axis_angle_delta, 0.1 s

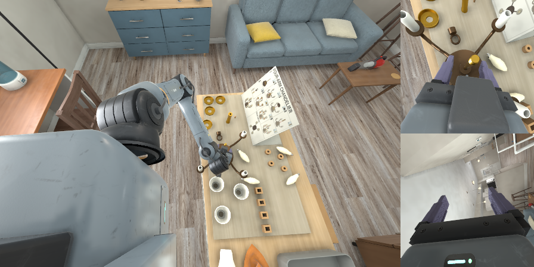R 579 -396 1482, 98 -5 18, 18 24 -95, 94. L 323 346 929, 31 60 -74, 89 -45 0, 62. Base. Head 85 63. Camera 165 62 1723, 4 44 -89, 100 -9 0

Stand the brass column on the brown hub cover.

right position: 0.0 0.0 0.0
left position: 0.9 2.4 4.7; rotation: -0.06 -0.14 -0.99 3.9
base: 0.0 0.0 0.0
head: -0.1 0.0
